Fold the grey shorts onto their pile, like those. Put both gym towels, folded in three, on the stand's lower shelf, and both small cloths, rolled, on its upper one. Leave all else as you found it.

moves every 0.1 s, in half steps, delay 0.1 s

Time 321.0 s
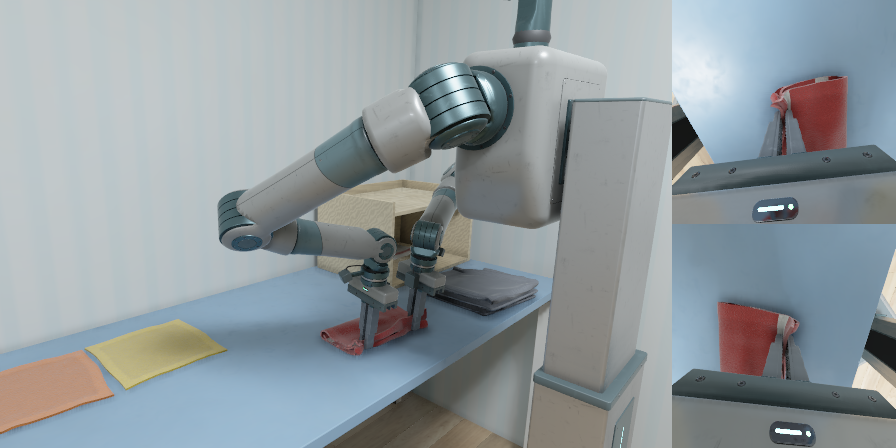C512 R553638551492599509564512424007e596544615 L519639524492599509437488576007e455548474

R499502504 L497504500500500500500
hold
hold
hold
R493488512502500501500 L491488505502498504500
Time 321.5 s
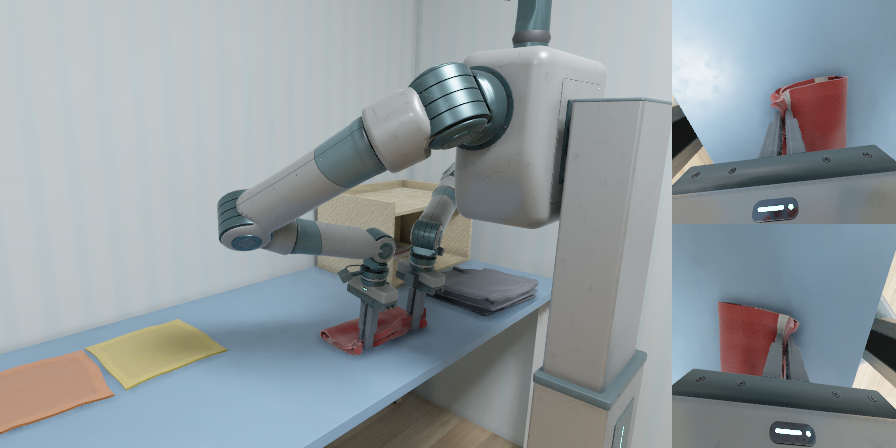C512 R552638552493599509564512424007e596543615 L519639524493599509437488576007e455548474

R484472520505500504500 L484472513503498505500
R476458527506500505500 L478458518505498507500
R476454527506500505500 L477452520505498507500
R474450526506498505500 L477450520508496506500
R476450524505498507500 L478452521508496506500
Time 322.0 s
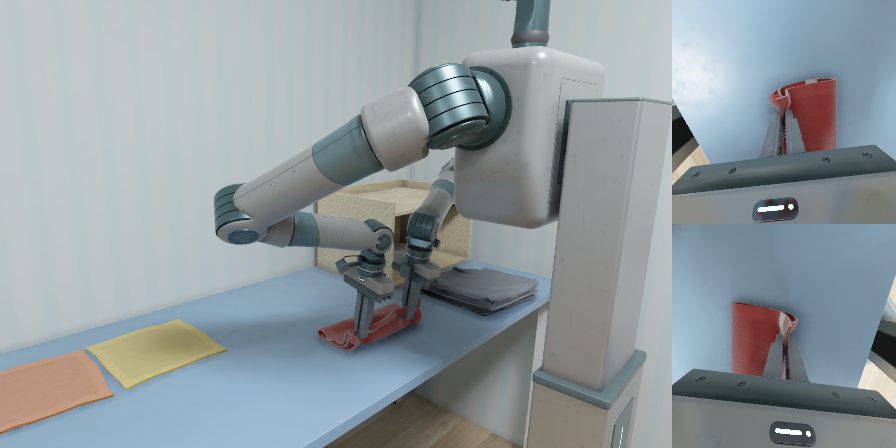C512 R548632556490599512564516425006e596540617 L515632528490599512436484575007e454545475

R473452527507498508500 L477452523508496506500
R472454529509498507500 L476454524508496509500
R471456530511496509500e487462510 L474454523508496509500
R471456530511496509500 L473454524510496510500
R471456530511496509500 L473454524511496509500
